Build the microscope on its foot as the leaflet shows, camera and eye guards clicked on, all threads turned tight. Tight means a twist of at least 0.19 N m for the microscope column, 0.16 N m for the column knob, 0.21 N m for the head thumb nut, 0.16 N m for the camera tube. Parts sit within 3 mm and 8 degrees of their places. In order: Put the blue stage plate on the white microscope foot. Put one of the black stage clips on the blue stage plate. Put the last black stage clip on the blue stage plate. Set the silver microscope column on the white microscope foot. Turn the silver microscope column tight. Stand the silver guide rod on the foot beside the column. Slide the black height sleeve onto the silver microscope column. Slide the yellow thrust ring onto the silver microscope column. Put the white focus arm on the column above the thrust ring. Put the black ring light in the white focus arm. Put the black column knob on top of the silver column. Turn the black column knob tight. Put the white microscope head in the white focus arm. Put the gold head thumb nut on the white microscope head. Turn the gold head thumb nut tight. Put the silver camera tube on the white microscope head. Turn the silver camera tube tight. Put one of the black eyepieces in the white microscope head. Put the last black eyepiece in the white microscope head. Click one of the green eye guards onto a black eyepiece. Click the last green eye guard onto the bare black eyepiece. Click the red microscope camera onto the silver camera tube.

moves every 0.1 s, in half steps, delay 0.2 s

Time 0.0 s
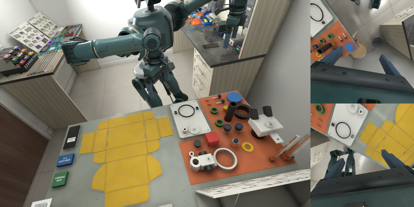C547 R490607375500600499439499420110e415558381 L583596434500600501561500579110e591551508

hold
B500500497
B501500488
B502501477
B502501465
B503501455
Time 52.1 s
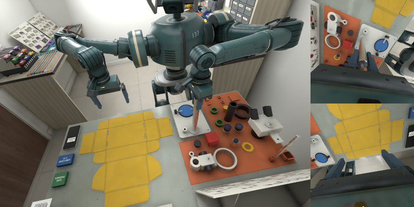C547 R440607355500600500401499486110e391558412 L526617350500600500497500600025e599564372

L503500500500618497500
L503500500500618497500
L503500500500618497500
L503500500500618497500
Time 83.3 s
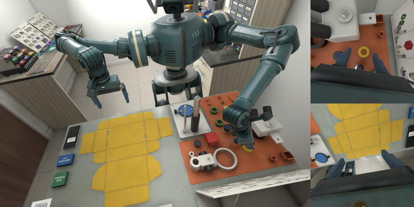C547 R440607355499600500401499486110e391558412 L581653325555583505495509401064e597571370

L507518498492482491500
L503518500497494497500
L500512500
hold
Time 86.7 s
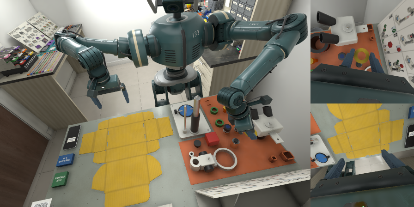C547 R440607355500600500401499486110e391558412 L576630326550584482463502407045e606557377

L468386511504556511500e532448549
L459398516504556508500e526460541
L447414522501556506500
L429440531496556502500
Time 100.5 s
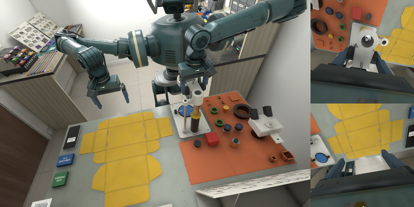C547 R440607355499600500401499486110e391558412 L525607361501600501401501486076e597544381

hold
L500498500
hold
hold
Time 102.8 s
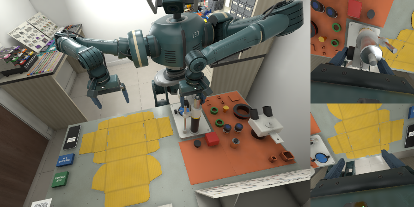C547 R440607355499600500401499486110e391558412 L525626362500600501401501486083e596552376

L500440500
L506438502e508470519
L539448506e539474528
L578464511
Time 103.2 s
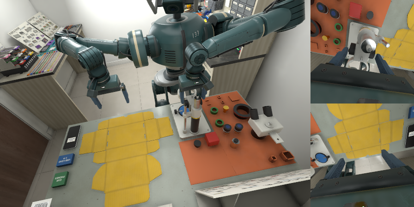C547 R440607355499600500401499486110e391558412 L525614362500600501401501486083e597546380

L604478514
L616484516500500500509
L621492518
L620500519501500498513
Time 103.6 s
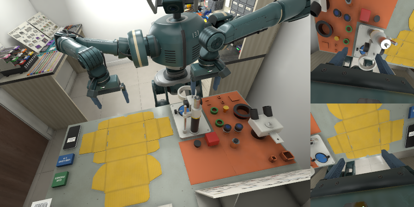C547 R440607355500600500401499486110e391558412 L542609364500600500401500486084e616546390

L614512517e585532573
L606526515500500500509e575538573
L590548513
L577570510
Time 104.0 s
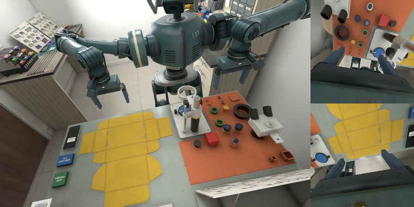C547 R440607355500600500401500486110e391558412 L570610368499600500401499486110e636554406

L562592509
L551606507
L546610506e521550522
L543606507e517544521
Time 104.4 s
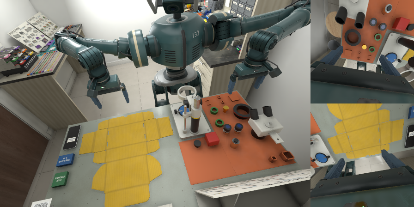C547 R440607355500600500401500486110e391558412 L584629370499600501401499486110e645567415

L536588506e510536516
L526564503e507524511
L514540501498500499500
L504526501
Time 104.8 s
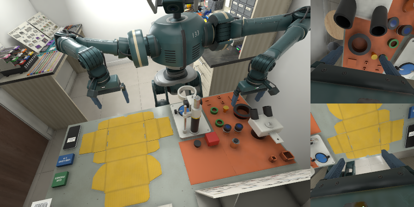C547 R440607355499600500401499486110e391558412 L592649372499600501401499486110e648574418

L500512500
L500504500
hold
hold
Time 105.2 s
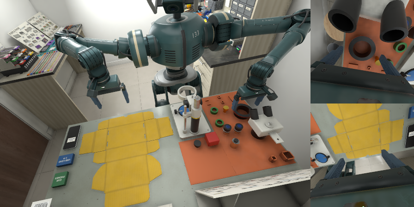C547 R440607355499600500401499486110e391558412 L593652372500600500401500487110e648575418

L500518500
L499534502
L499536502
L500526500
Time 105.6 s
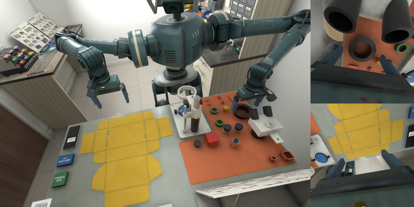C547 R440607355499600500401499486110e391558412 L592657372499600501401500487110e648577417

L500514500
hold
hold
L500500500500500500460
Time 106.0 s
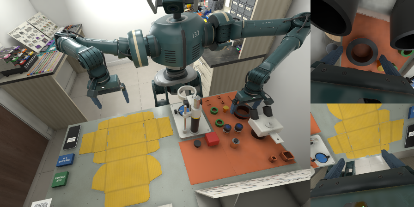C547 R440607355499600500401499486110e391558412 L592659372499600500401499487110e648578416

L500500500500500500460
L500500500500500500460
L500500500500500500460
L500500500500500500490
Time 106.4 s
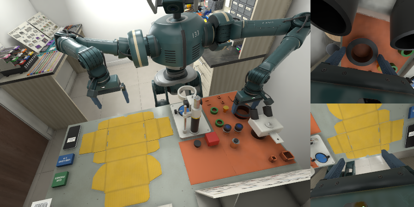C547 R440607355499600500401499486110e391558412 L592659372499600500401499486091e648578416

L500500500500500500490
L500500500500500500490
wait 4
L500476500
L495452503500502500500
L475432521500508500500
L457420540500514500500e498470506
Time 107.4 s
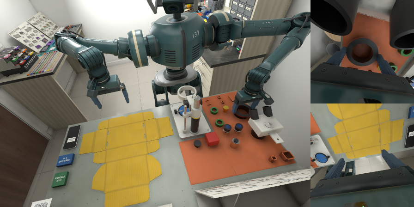C547 R440607355499600500401499486110e391558412 L592654372499600500401499487091e648577418

L450414547500518500500e494462501
L444412547500518500500e491458492
L434418544500518500500e478452473
L423426538500520500500e465442454
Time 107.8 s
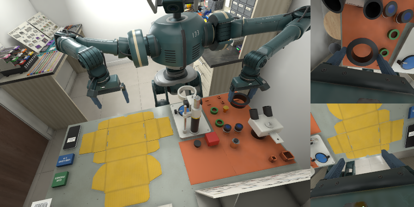C547 R440607355499600500401499486110e391558412 L582636382500600499400500499091e647569418

L413438532502520501500e448436438
L403448525502518501500
L394454520502518501500
L388458515502518501500
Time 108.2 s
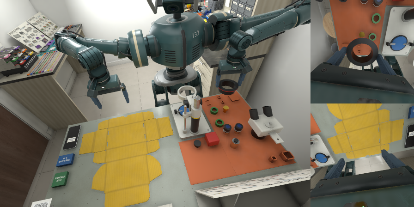C547 R440607355499600500401499486110e391558412 L567623388500600499401500511091e637556405

L388464505500520500500
L390472494499520502500e391458438
L391484477500518503500e394474446
L398492464500516503500
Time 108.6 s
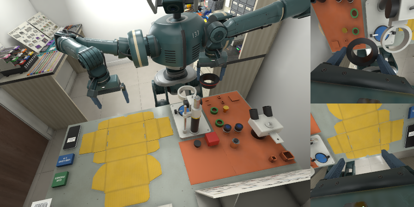C547 R440607355499600500401499486110e391557412 L541614390501600499404501527091e614544389

L418500465502514501500
L443504472499510502500
L468510485
L489514494
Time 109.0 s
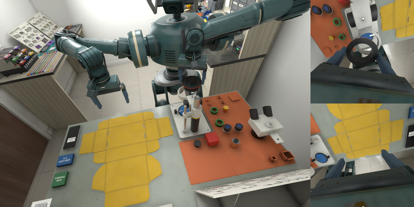C547 R440607355499600500401499486110e391558412 L523614383501600499407501537090e597544381

L498510499
hold
hold
L498502499503500505500
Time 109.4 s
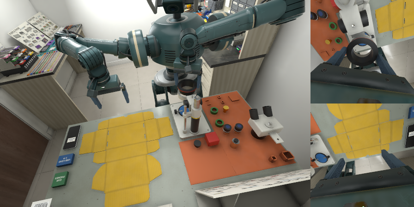C547 R440607355499600500401499486110e391558412 L522616383500600499407500537090e596544380

L500502497505500509500
L501502498506500512500
L500504500504500511500
L500506500
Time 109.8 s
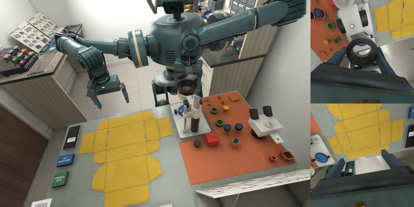C547 R440607355499600500401499486110e391558412 L522616382495600501407495537090e599547380

L500506500502500501500
L503504500
L507502498
L504502498
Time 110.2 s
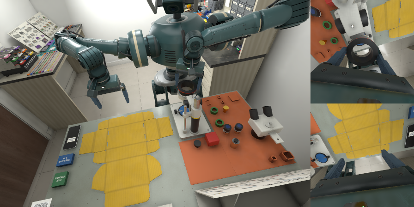C547 R440607355500600500401499486110e391558412 L522618382491600503408491537090e601549380

L501504498
L500506500
L499508502500500497500
L497508500497500495500
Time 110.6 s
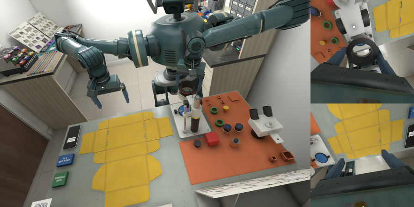C547 R440607355499600500401499486110e391558412 L523618382491600503408491537090e602549380

L496506499495500491500
L496506502496500489500
L496506502496500489500
hold
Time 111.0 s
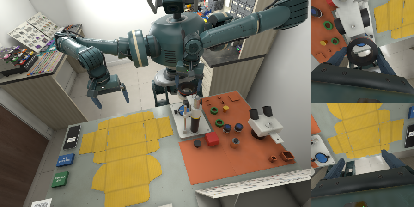C547 R440607355499600500401499486110e391558412 L522620382497600501407496537090e597547379

hold
hold
L500510500
L499520502
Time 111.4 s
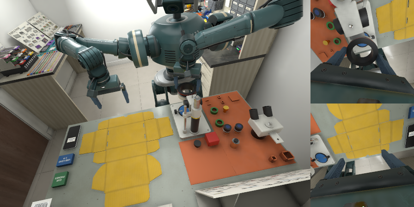C547 R440607355499600500401499486110e391558412 L522621382500600499407501537090e595547379

L499520502
L500514500
hold
hold
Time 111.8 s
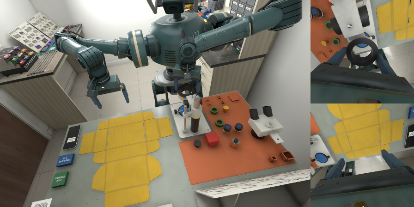C547 R440607355499600500401499486110e391558412 L522624383500600499407500537090e594548377

L500502500500500500510
L500502500500500500509
hold
hold
